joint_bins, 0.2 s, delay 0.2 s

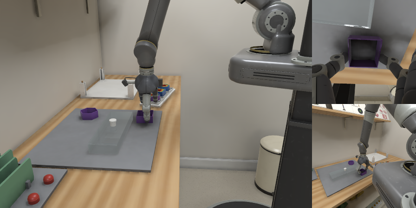R joints -15 42 -2 120 -12 20 81, 501 94 47, 2 -5 -100, 43 -90 6, 66, tips 0 -46 176, 30 117 164, 0 44 178, -30 121 161. Torso joints 842. Camera -11 1010 472, 43 -83 -35, -89 -46 -1

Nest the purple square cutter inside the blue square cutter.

137 114 132 131 122 139 110 86 128 128 128 128 128 128 128 128 128 128 127 129 128
